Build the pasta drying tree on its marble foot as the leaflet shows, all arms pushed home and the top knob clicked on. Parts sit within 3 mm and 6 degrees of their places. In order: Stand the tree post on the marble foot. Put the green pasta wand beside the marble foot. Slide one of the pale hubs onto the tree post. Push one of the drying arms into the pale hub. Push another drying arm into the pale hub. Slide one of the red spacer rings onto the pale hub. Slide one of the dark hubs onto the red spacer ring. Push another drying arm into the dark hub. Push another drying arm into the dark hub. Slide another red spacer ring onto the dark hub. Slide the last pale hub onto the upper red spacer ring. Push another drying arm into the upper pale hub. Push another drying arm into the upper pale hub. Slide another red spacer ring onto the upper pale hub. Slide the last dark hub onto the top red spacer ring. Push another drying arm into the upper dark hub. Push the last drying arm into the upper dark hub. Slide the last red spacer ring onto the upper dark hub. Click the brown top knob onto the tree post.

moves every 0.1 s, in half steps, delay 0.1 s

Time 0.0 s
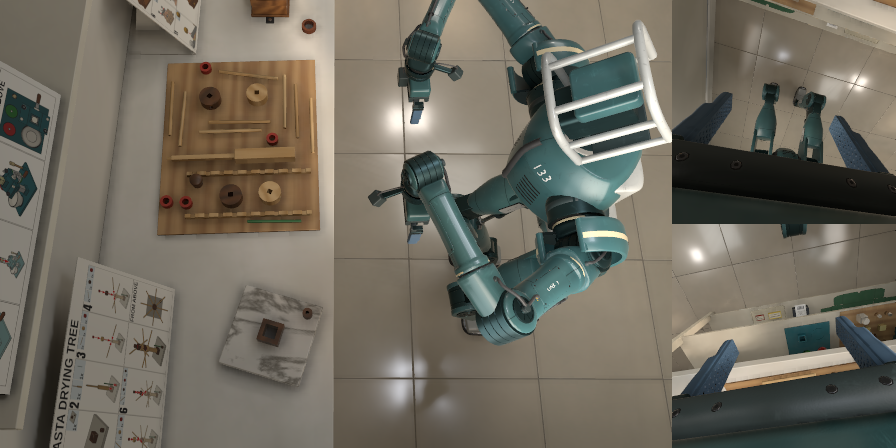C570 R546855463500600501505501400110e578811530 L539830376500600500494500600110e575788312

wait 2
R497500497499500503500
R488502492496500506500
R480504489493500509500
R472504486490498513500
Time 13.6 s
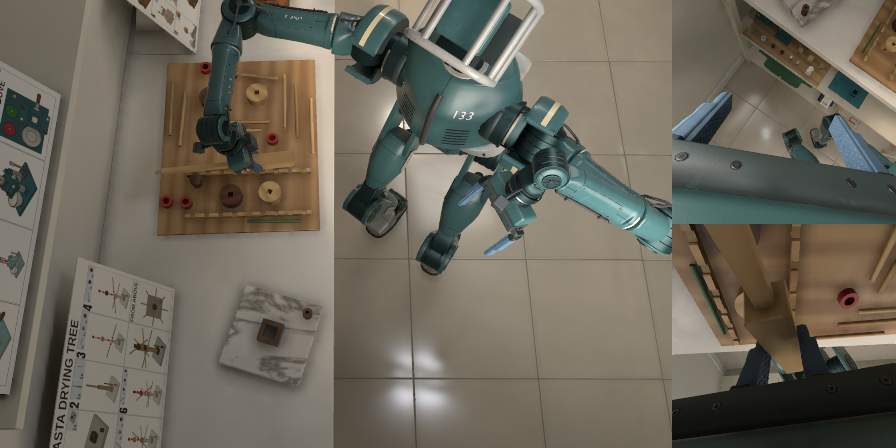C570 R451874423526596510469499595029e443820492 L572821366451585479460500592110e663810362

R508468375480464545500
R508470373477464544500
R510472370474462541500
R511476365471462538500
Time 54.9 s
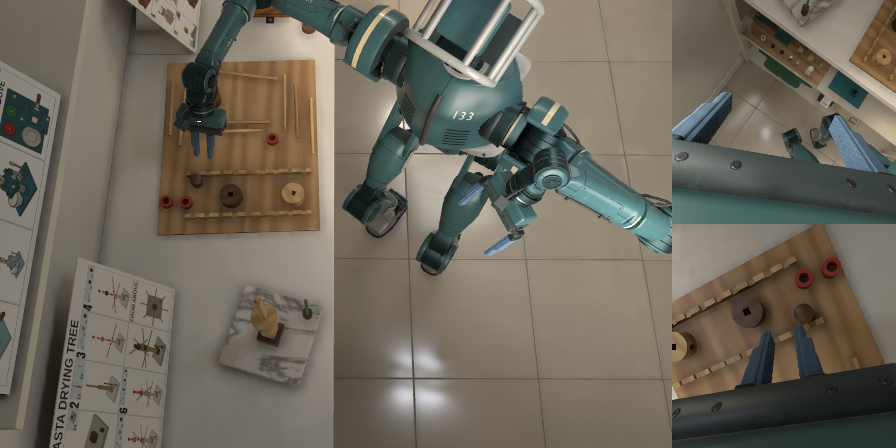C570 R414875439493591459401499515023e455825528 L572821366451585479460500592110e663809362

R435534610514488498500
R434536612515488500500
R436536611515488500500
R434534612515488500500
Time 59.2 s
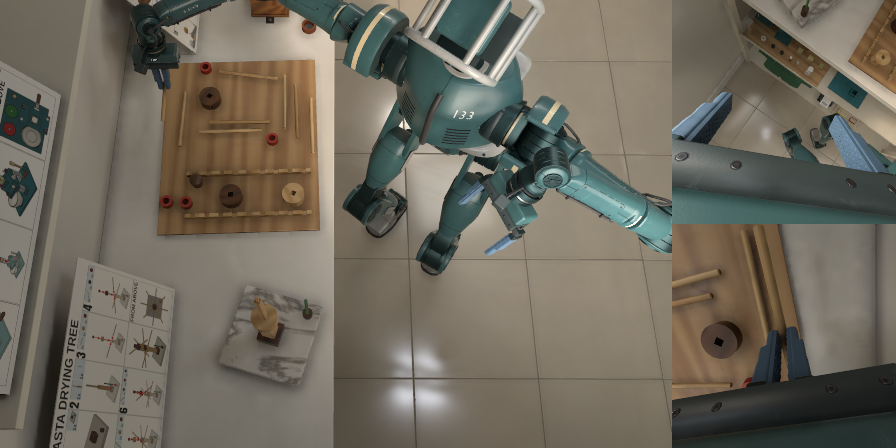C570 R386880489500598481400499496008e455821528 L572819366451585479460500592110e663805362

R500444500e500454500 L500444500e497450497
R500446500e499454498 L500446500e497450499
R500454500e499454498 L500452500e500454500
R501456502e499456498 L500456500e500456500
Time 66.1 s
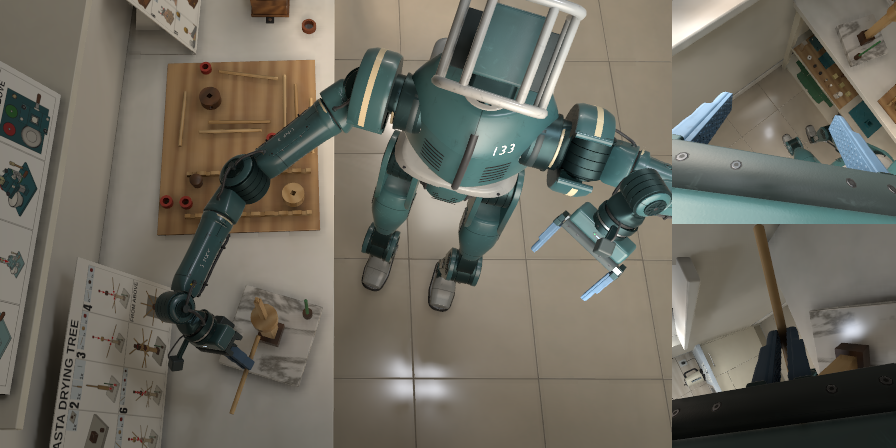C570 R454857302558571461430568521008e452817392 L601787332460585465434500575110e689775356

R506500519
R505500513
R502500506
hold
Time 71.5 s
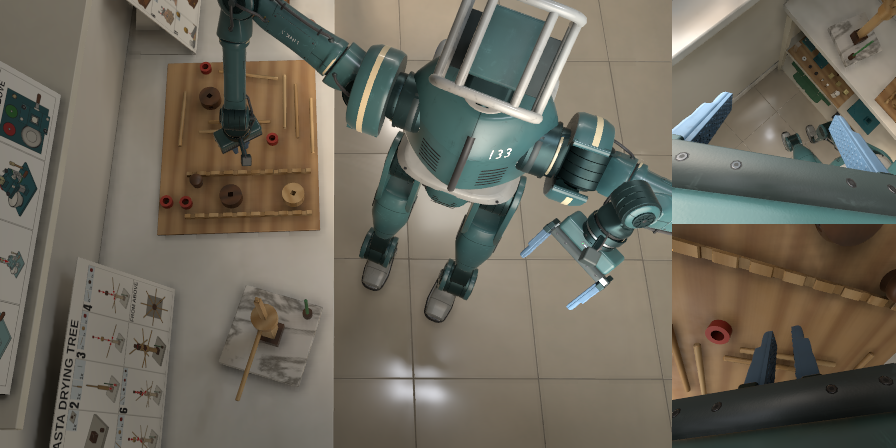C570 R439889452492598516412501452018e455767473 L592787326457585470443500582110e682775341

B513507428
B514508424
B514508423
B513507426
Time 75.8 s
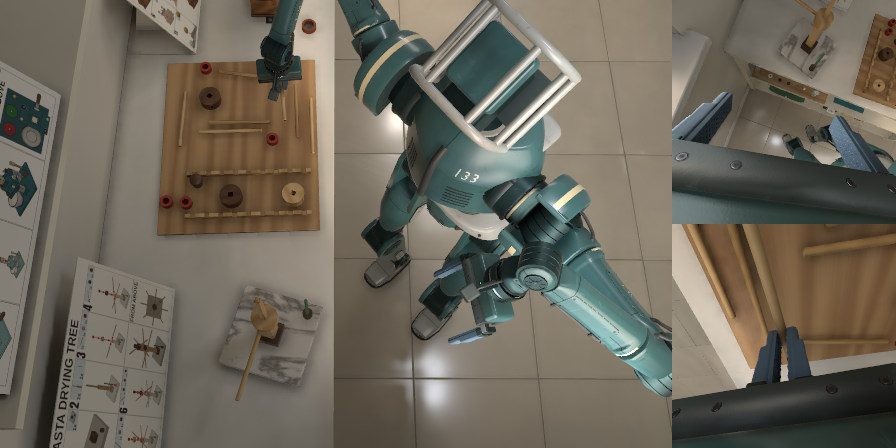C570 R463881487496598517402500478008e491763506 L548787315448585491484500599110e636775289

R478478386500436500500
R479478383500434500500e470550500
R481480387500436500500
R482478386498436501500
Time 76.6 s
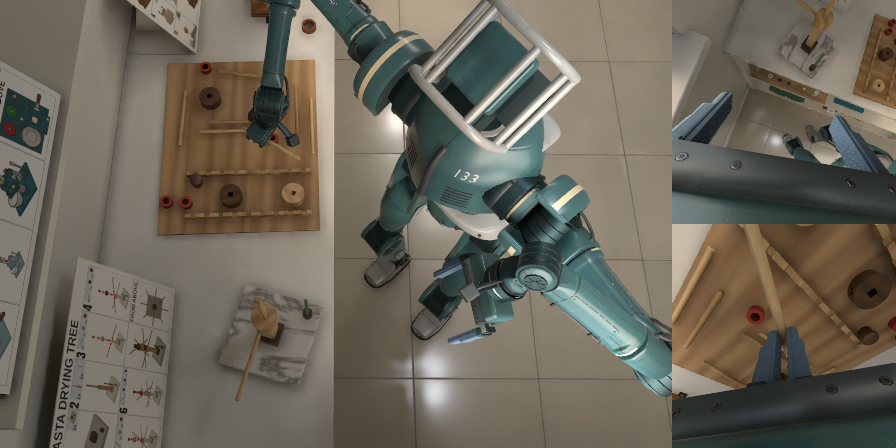C570 R455872442485598509455501411008e477785503 L548787315448585491484500599110e636775289

R495478385498436501500
R496478382500434500500e455602428
R499478383500434500500
R502478386500436500500
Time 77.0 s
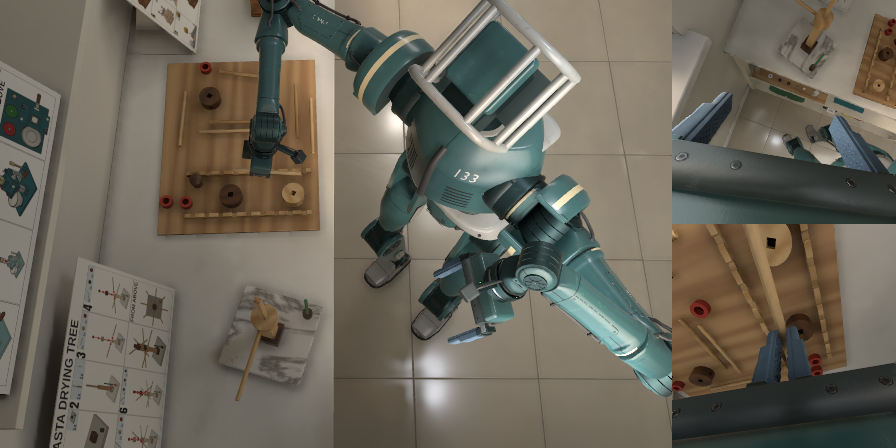C570 R453867414483599500506501400008e465811487 L548787315448585491484500599110e636775289

R508480386498434501500
R512480384498434501500
R517478386501436502500
R522478387501436502500
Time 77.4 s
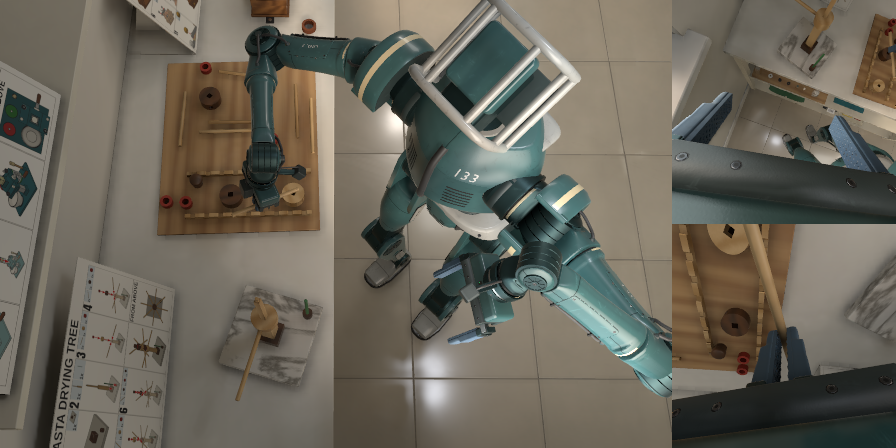C570 R455863390486599492552501414008e458822465 L548787315448585491484500599110e636775289

R529478388500436500500
R538480389499436498500
R546480394498438501500
R553482404498444501500e497486406
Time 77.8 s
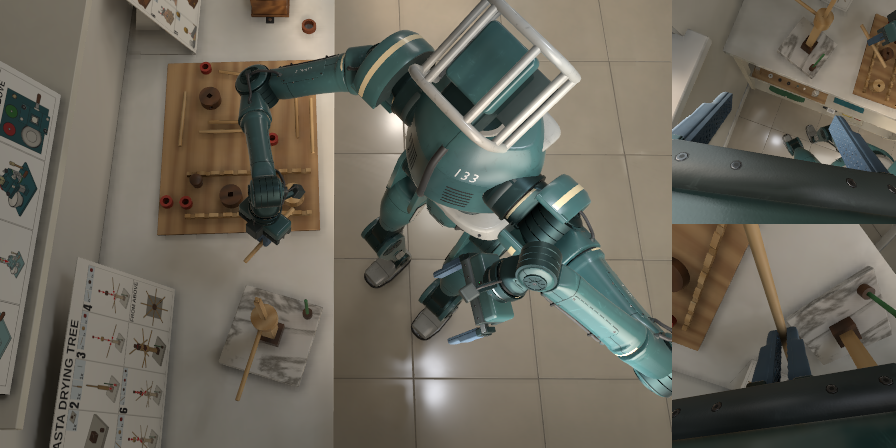C570 R461858366491599487585501447008e456823442 L548787315448585491484500599110e636775289

R546486429500458500500e497476430
R532492456500474500500e497480458
R516496480
hold
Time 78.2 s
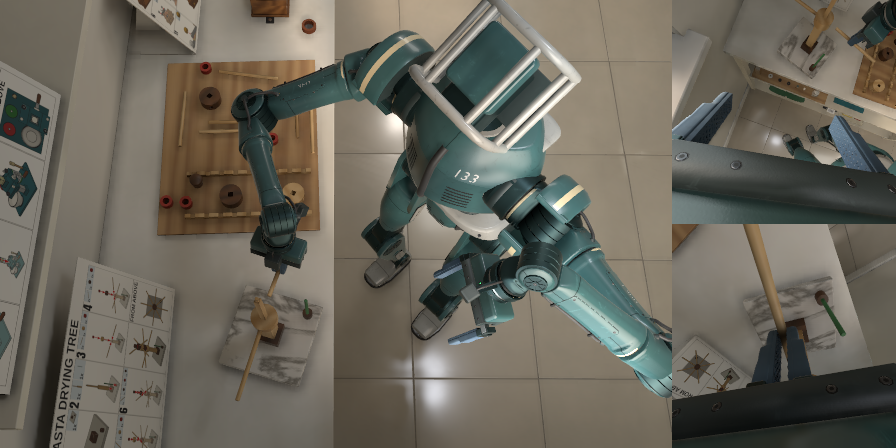C570 R469856352494599485596502471008e455819431 L548787315448585491484500599110e636775289

R500500500499500498500
hold
R501500502500500500500
hold
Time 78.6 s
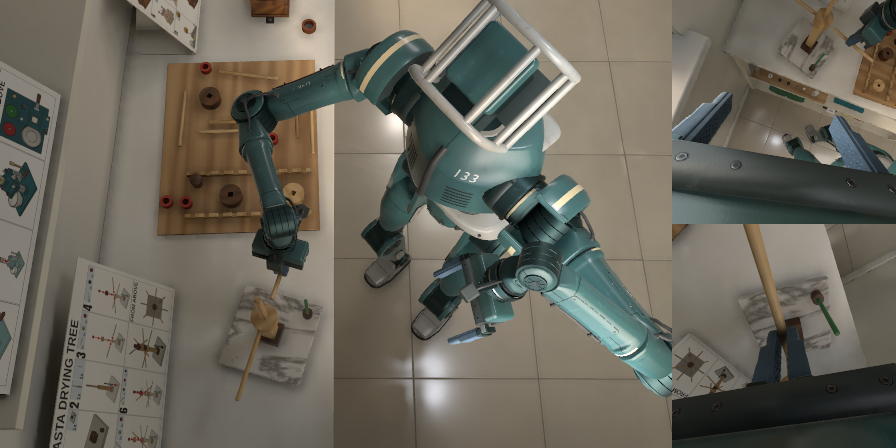C570 R469856352495599485596501472008e455819431 L548787315448585491484500599110e636775289

R500500500
R495498493502500499500
R493494488502498499500
R492494482503498501500
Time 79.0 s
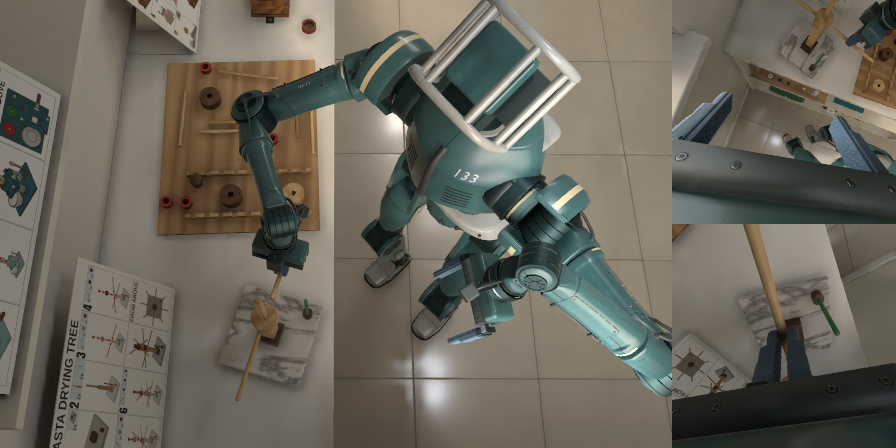C570 R469855351495599486596501472008e455819430 L548787315448585491484500599110e636775289

R493498479
R493500479
R495500483
R498500490
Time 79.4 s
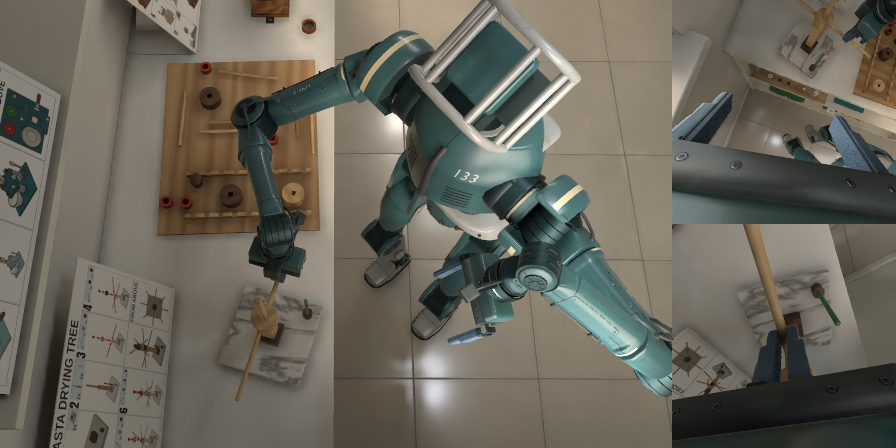C570 R467855347494599487596502472008e456818426 L548787315448585491484500599110e636775289

R498500496
hold
hold
R498500494
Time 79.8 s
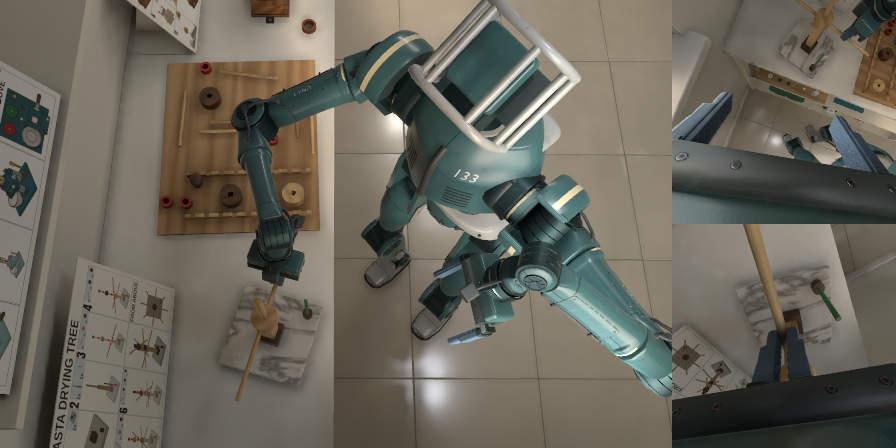C570 R467855346494599487596502473008e456818426 L548787315448585491484500599110e636775289

R497500488
R497500484
R496500484
hold
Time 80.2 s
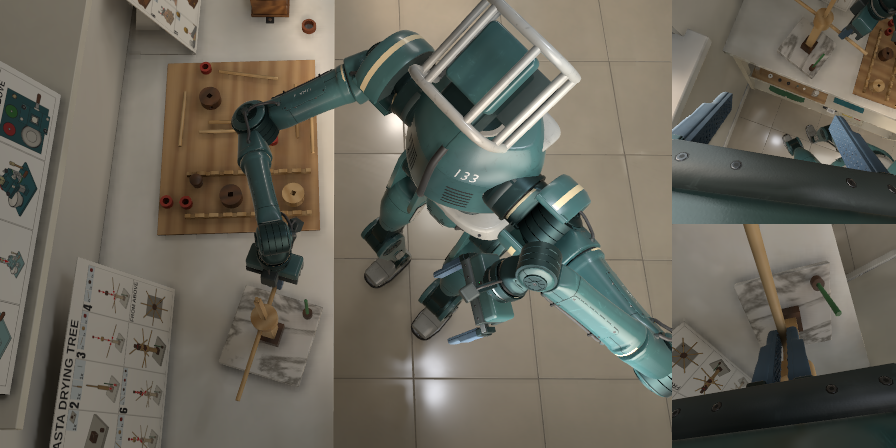C570 R467855344494599487596502472008e456817423 L548787315448585491484500599110e636775289

R498500496
hold
hold
R499498498500500500511
hold
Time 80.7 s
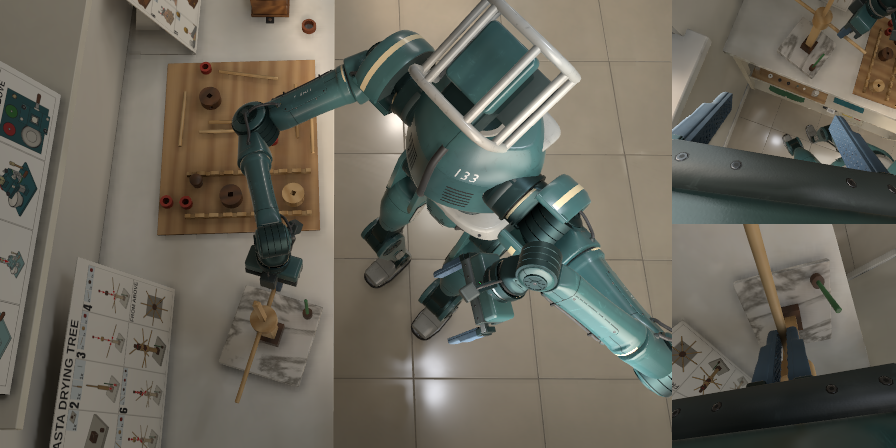C570 R466855343494599487596502472008e456817423 L548787315448585491484500599110e636775289

R500500500
hold
R501492502
R502474504
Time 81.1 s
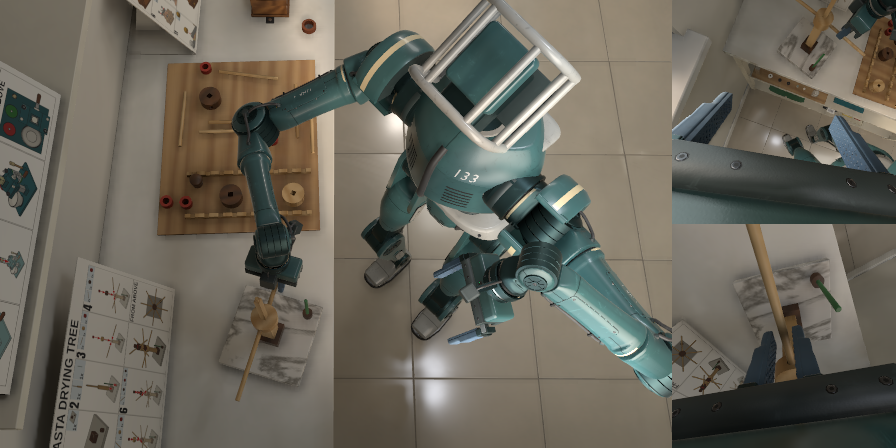C570 R466855343494599487596502472019e456817423 L548787315448585491484500599110e636775289

R500454511502502499500e487462505
R493440520502504499500e479440513
R476454536507510497526e479444526
R451490560515520494500
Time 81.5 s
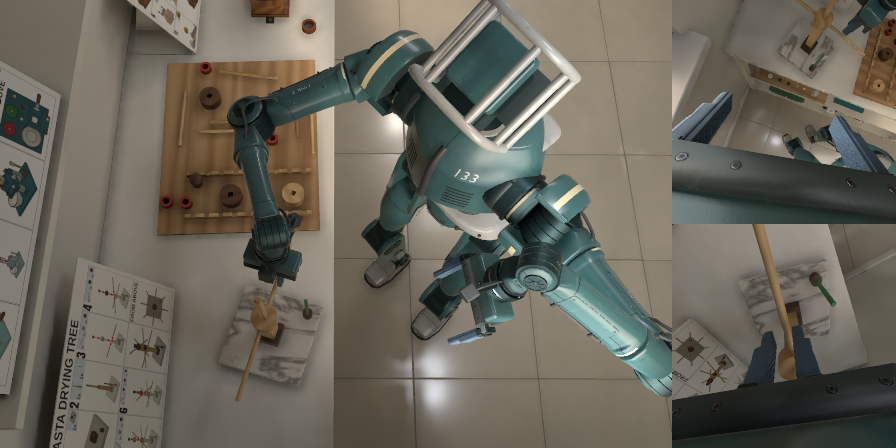C570 R465845346494599487596502471020e453807425 L548787315448585491484500599110e636775289

R437526583520532491500e485484558
R441542603523540488500e487490573
R456548616524544485500e492500579
R468552624527544482500
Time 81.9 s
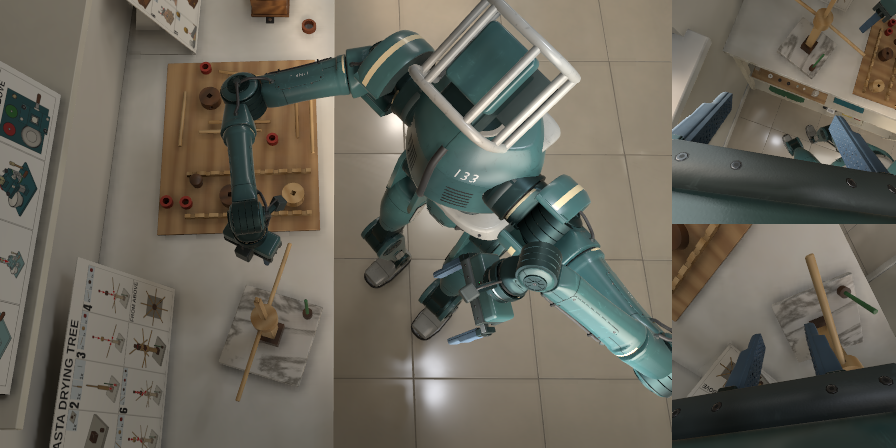C570 R454850365501600503586501449045e451806440 L548787315448585491484500599110e636775289

R477552627526546480500
R485550624524546479500
R492550625520546476500
R497548623520546474500
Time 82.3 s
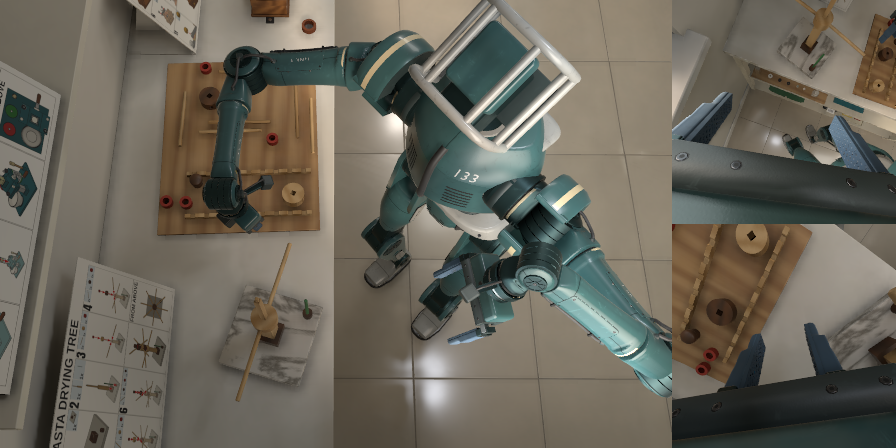C570 R450861391519597517564501423045e452808459 L548787315448585491484500599110e636775289

R502548623517546473500
R505548621514546472500
R511548619512546471500
R515548618509544470500
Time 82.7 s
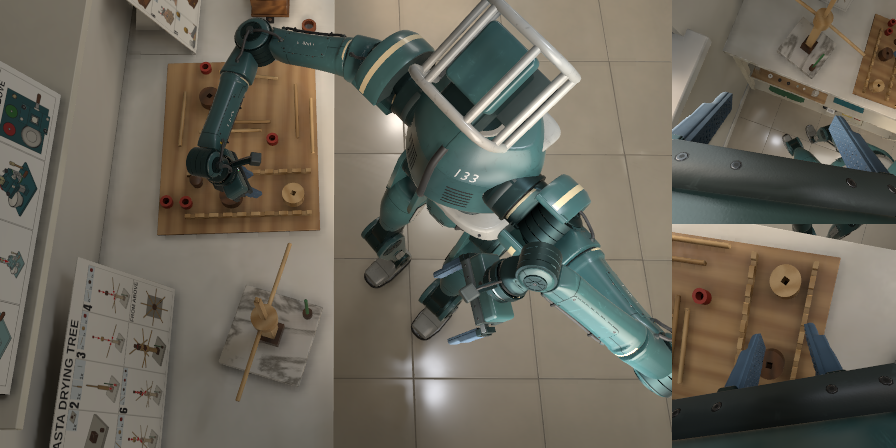C570 R451870414540590518539501408045e457809473 L548787315448585491484500599110e636775289

R516546617507544469500
R518546614505544470500
R519546613503544471500
R520542604501542471500
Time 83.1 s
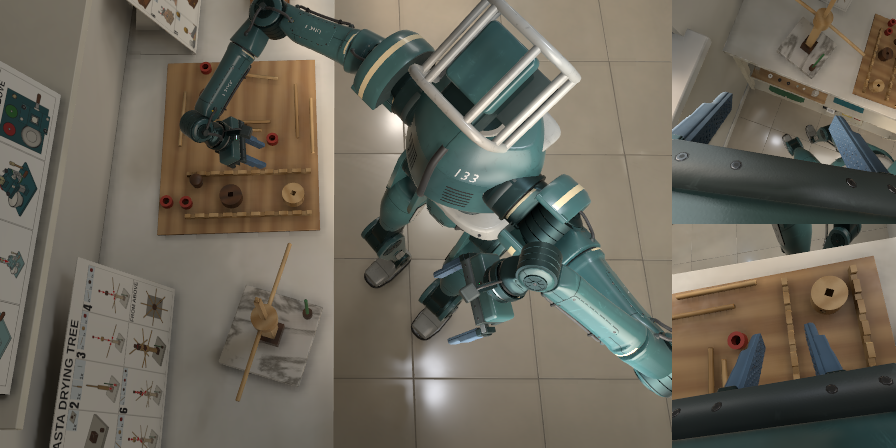C570 R455881442565576503503501400045e466805490 L548787315448585491484500599110e636775289

R517534588499536477500
R513524562497524484500
R508514534499512492500
R503506512
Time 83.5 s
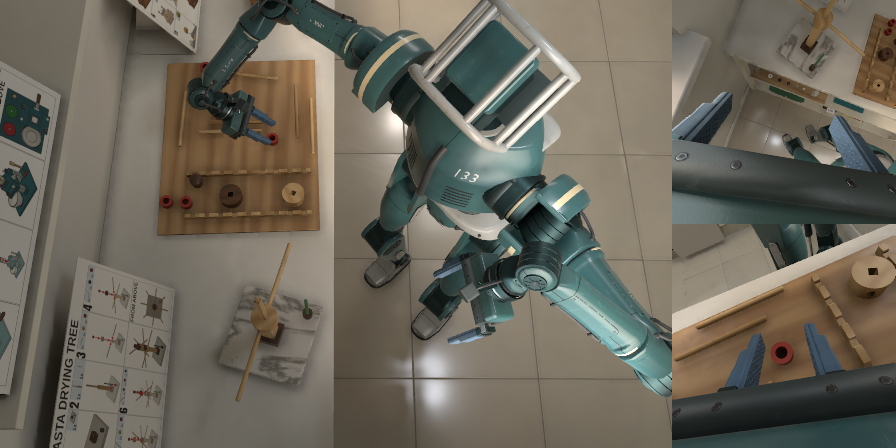C570 R459887459575565486481501402045e469804494 L548787315448585491484500599110e636775289

hold
R499500498500500500500
hold
hold
R501512502
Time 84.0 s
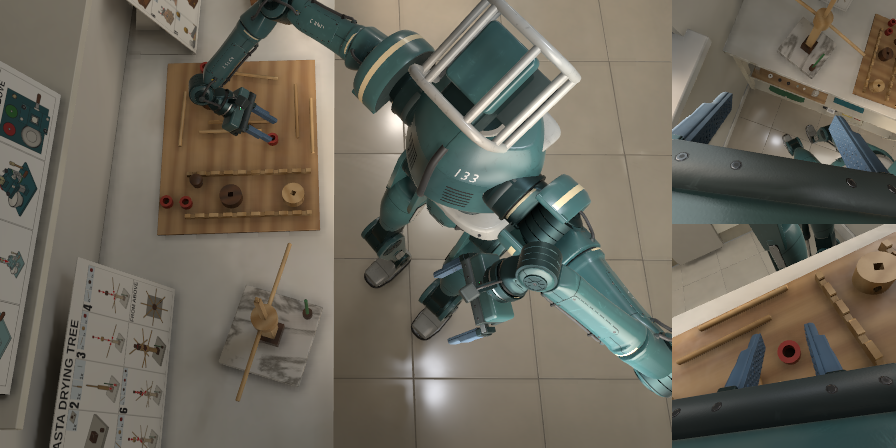C570 R459888459575565485480501402045e469804494 L548787315448585491484500599110e636775289

R501526502499500498500
R501544502
R501552502
R501548502
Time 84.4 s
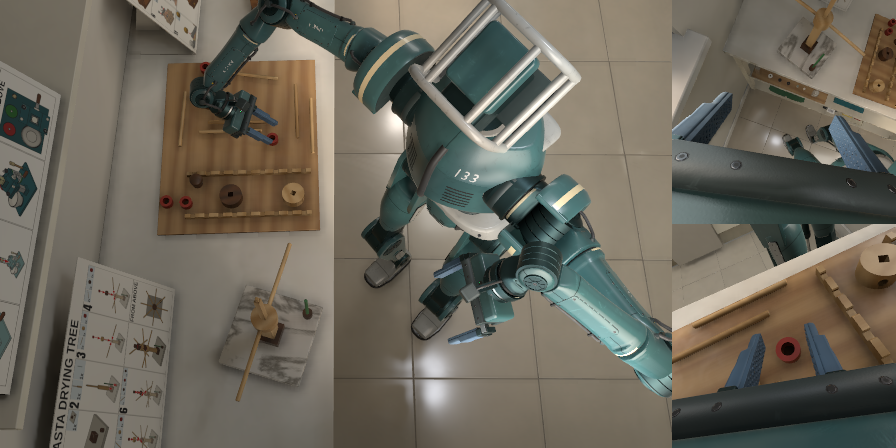C570 R459894460576564485480501402045e468809491 L548787315448585491484500599110e636775289

R500534500
R500518500
hold
hold
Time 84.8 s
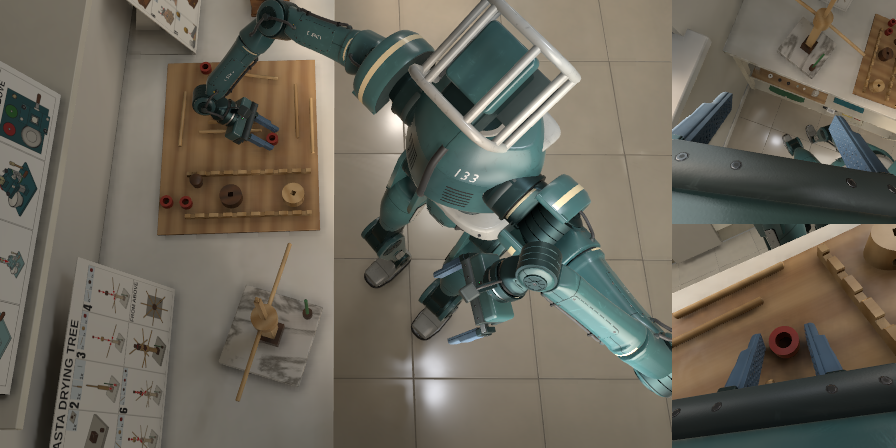C570 R459900460576564485480501402045e467813489 L548787315448585491484500599110e636775289

R500498500500500500460
R500500500500500500460
R500500500500500500460
R500500500500500500466
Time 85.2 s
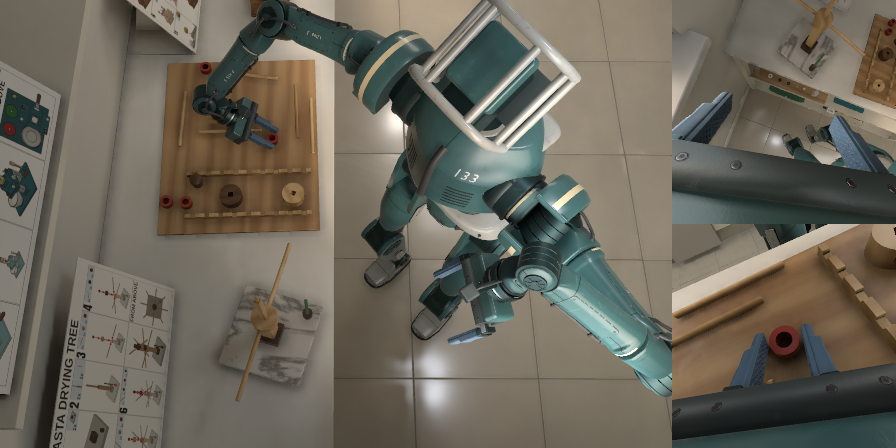C570 R459900460576564485480501402031e467813489 L548787315448585491484500599110e636775289

hold
hold
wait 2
R498482501
R500460500
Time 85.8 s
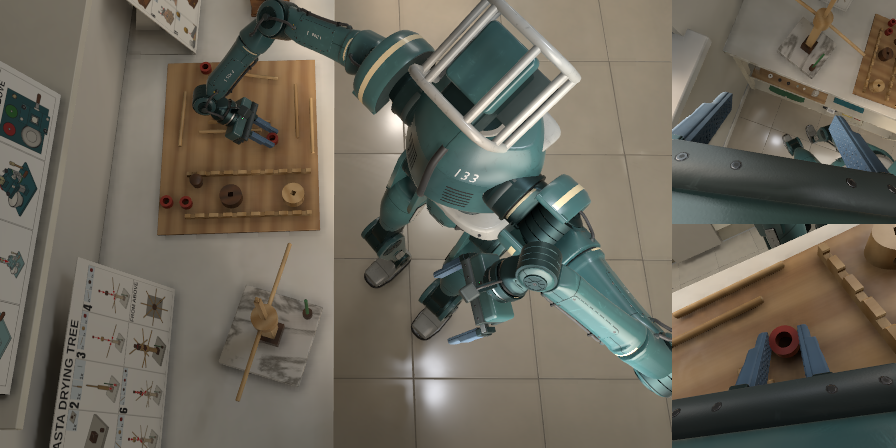C570 R459899460576564485480501402030e467812490 L548787315448585491484500599110e636775289

R499428498
R502406490500502500500
R503400462500512500500
R506404430499520498500
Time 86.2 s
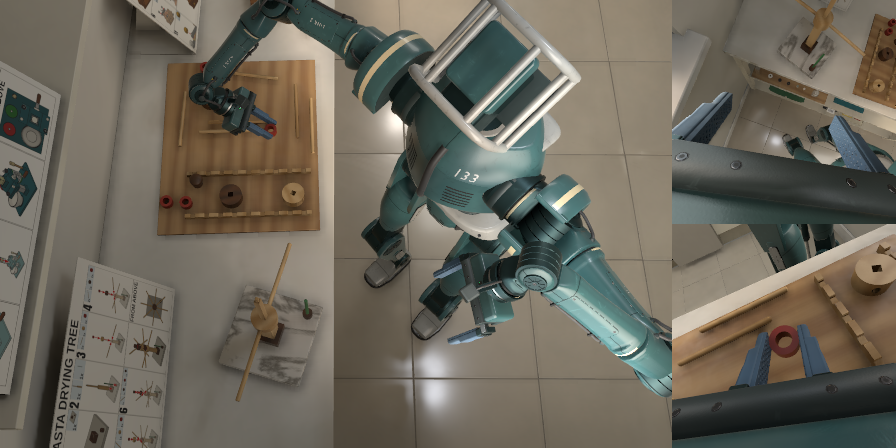C570 R459882457574565483476501403030e470801496 L548787315448585491484500599110e636775289

R506412406498526496500
R505420394499530498500
R507422388499534498500
R507422387499534498500
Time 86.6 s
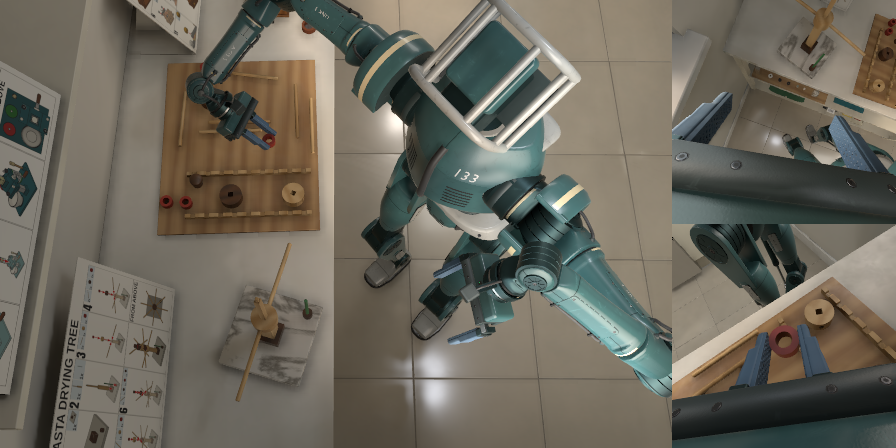C570 R460864435569564467457501410030e472796499 L548787315448585491484500599110e636775289

R505424387499534498500
R505424387499534498500
R505424387498534501500
R505426387498532501500
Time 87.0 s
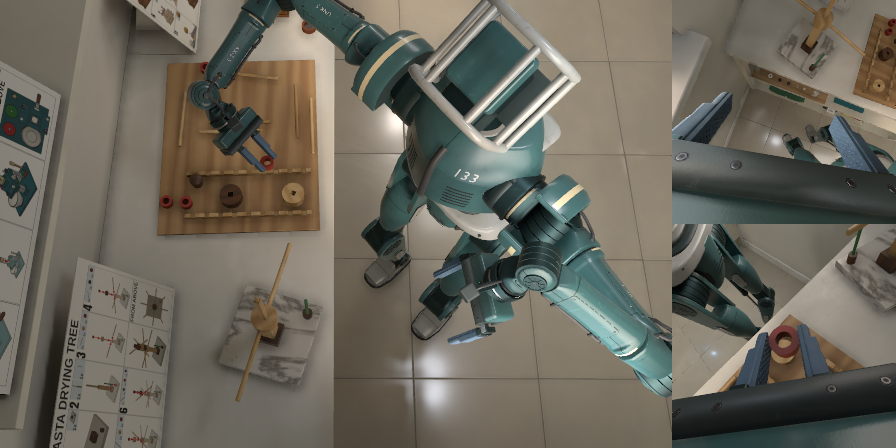C570 R461851414561564453438501421030e472795498 L548787315448585491484500599110e636775289

R504428386499534498500
R504430386499534498500
R501430384498534501500e467514457
R501432384498534501500
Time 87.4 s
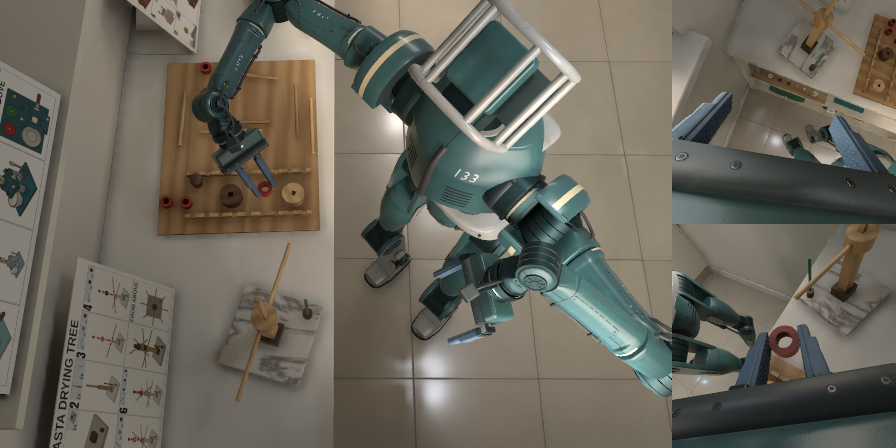C570 R461834387546564438420500441030e465799490 L548787315448585491484500599110e636775289

R503432384500536500500
R502434382500536500500
R501438383501536502500
R500442381500536500500
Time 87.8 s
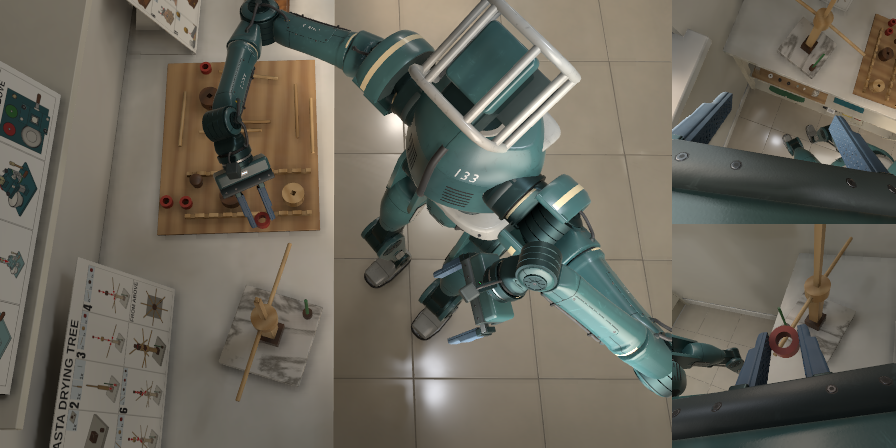C570 R462820362529564429407500462030e456801474 L548787315448585491484500599110e636775289

R499444379498538501500
R498448377499538503500
R497458380501538502500
R498468386501536502500e490466387
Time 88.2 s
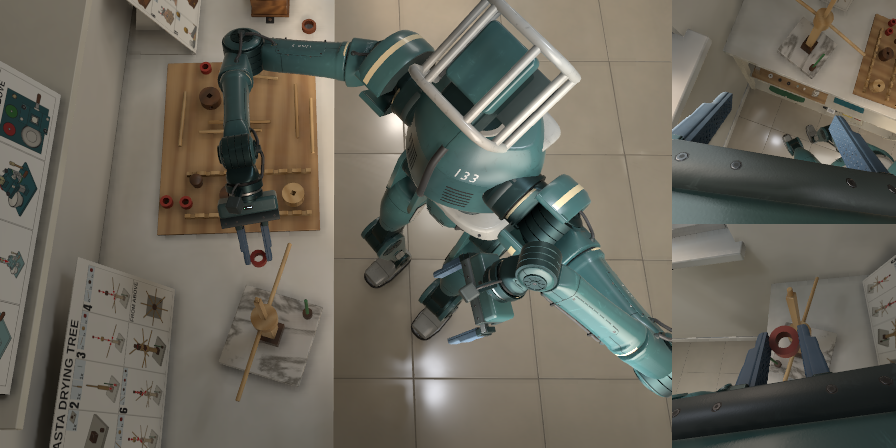C570 R462809337509564424401499488030e450797450 L548787315448585491484500599110e636775289

R497486415501528502500
R498496442501520502500
R495502472
hold
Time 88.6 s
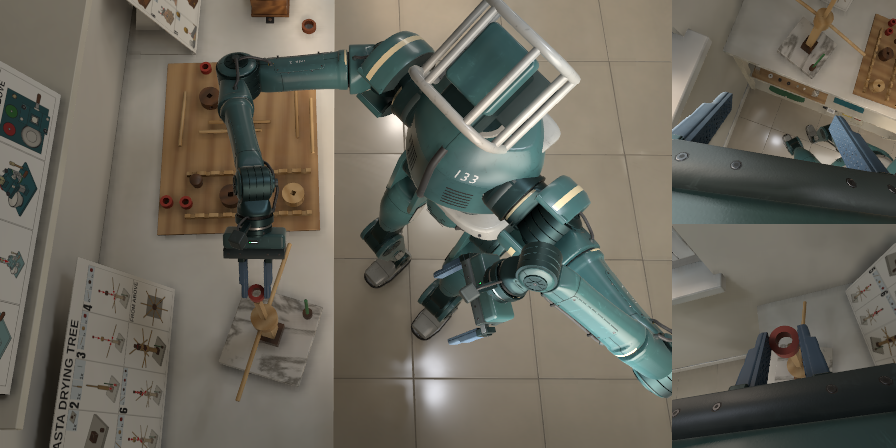C570 R461806324497564424400498502030e450793436 L548787315448585491484500599110e636775289

hold
hold
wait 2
R500510500
R500518500
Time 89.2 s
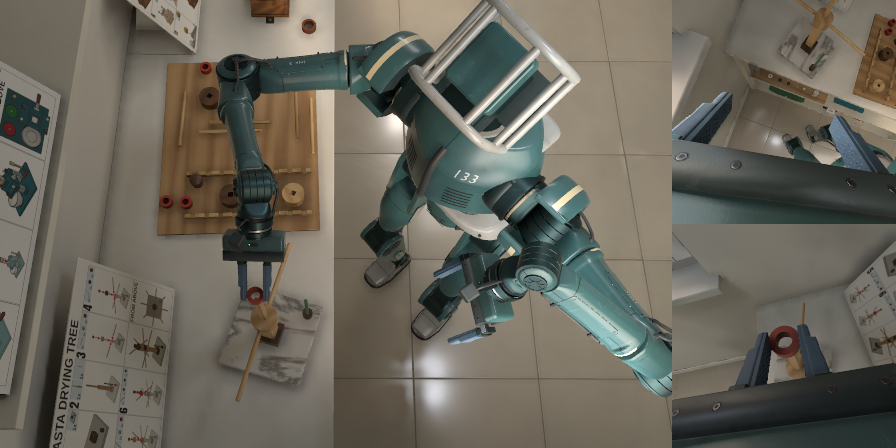C570 R461807324497564424400498502030e450793436 L548787315448585491484500599110e636775289

R500524500498500501500
R499526503
R499526503
R500526500
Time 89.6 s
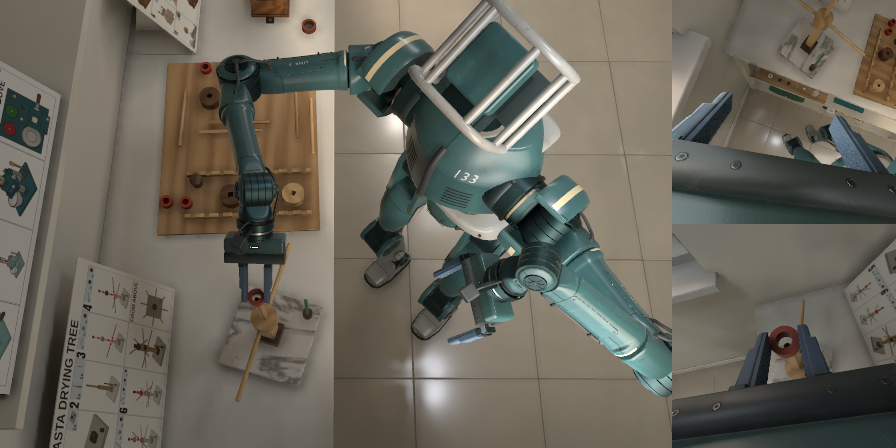C570 R461811324497564423400498503030e450796438 L548787315448585491484500599110e636775289

R502522499
R500520500
R500512500
hold
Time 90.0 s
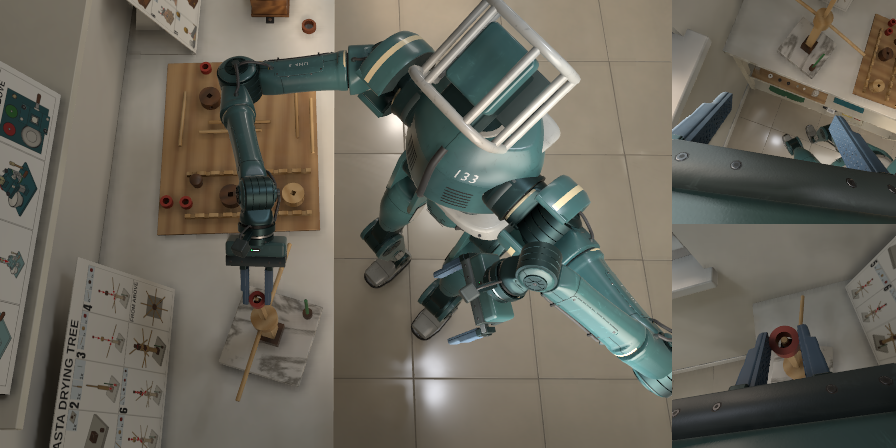C570 R461816324497564423400498502030e450798438 L548787315448585491484500599110e636775289

hold
R500514500
R500532500
R498560501
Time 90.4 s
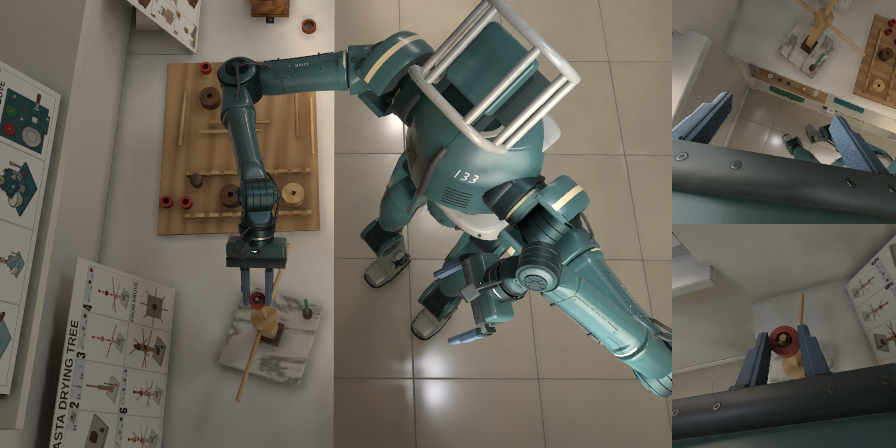C570 R461820324497564423400498502030e450800439 L548787315448585491484500599110e636775289

R498580501499500498500
R498592501
R500594500e508538508
R500590500
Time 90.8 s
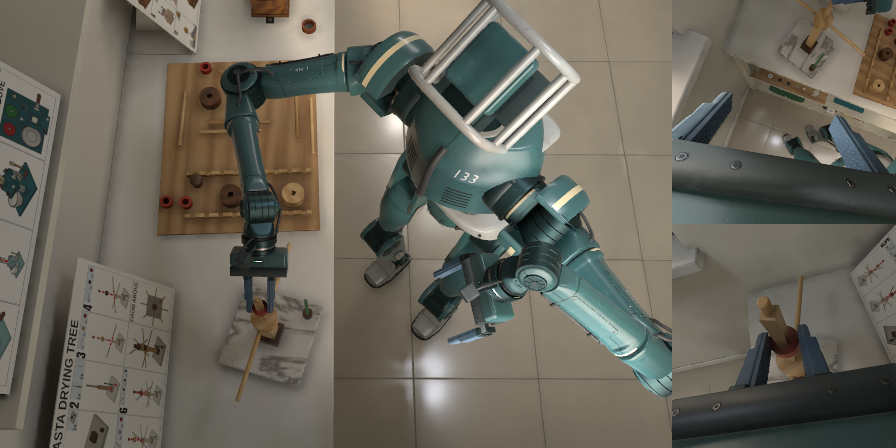C570 R461838324497564423400498502030e451808441 L548787315448585491484500599110e636775289

R500578500
R500558500
R500534500
R500514500
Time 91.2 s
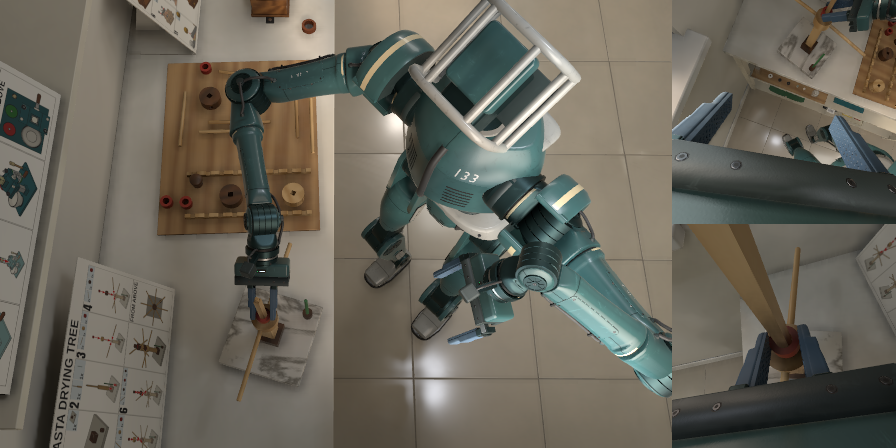C570 R461850324498564423400498502030e452814441 L548787315448585491484500599110e636775289

R500504500500500500515
hold
hold
hold
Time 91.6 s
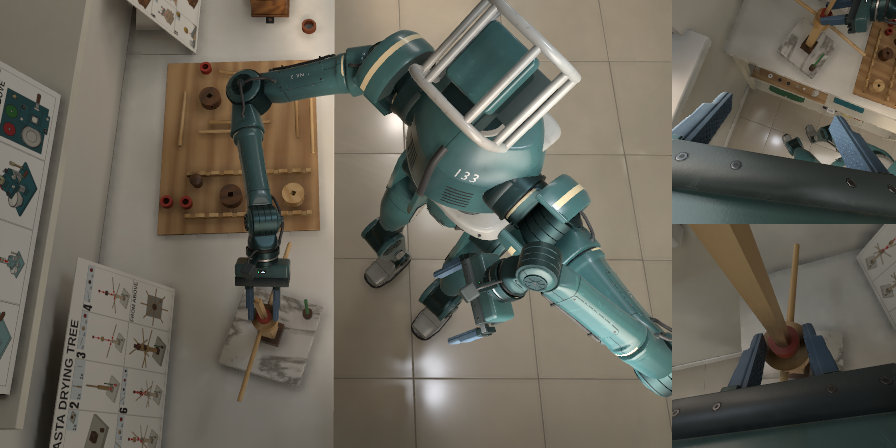C570 R461851324498563423400498502045e452814441 L548787315448585491484500599110e636775289

hold
hold
R499490513
R500476530
R502454556
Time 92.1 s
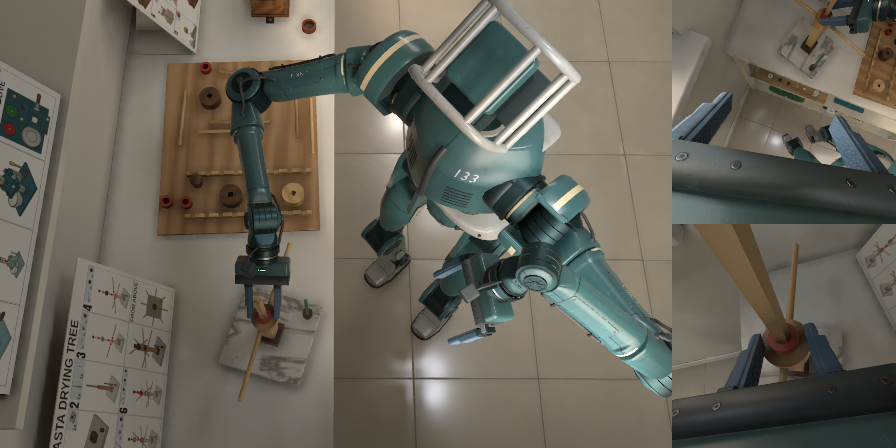C570 R461849327497564423400498502045e452813444 L548787315448585491484500599110e636775289

R499442576500500500526
R478454581501502502500
R450478577500504500500e507468584
R425508575502506499500e513474582
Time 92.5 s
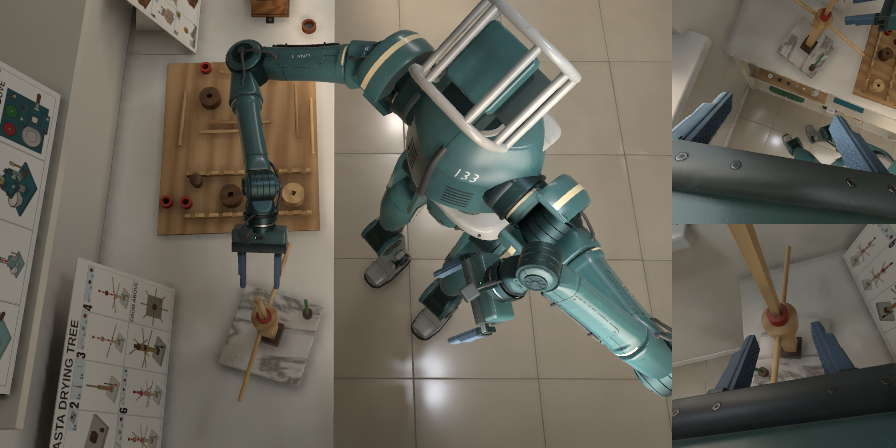C570 R457840343496564423400498504068e452807460 L548787315448585491484500599110e636775289

R406524576500508500500
R401532579500508500500
R403536584500508500500
R408536591500510500500
